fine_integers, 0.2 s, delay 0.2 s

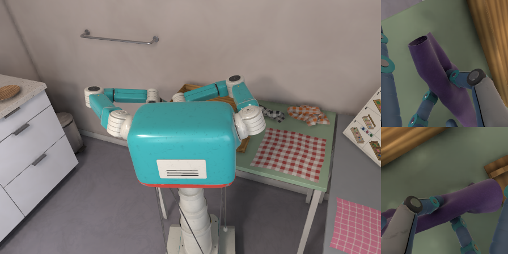R 417 16 105, 50 -18 -85, -86 -4 -50, 9, tips 0 -11 123, 94 0 110, 0 12 124, -92 0 112. L 465 169 105, 50 -18 -85, 87 3 50, 6, tips 0 10 122, 89 0 115, 0 -10 122, -89 0 114. Base. Camera -897 -175 1095, 77 12 -62, 9 -99 -9
41662,1578,10484,-19724,19992,-7325,938,0,-1088,12329,9404,0,11030,0,1190,12359,-9233,0,11198,46542,16895,10473,18726,18382,3269,633,0,980,12214,8917,0,11454,0,-994,12165,-8931,0,11434,0,0,0

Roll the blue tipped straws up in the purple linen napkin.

42539,1242,8497,-19709,19990,-7309,651,0,-965,12280,9352,0,11059,0,980,12229,-9504,0,10944,47422,16501,8604,18715,18353,3296,0,0,887,12178,9051,0,11274,0,-668,12000,-8791,0,11541,-6,-1,0
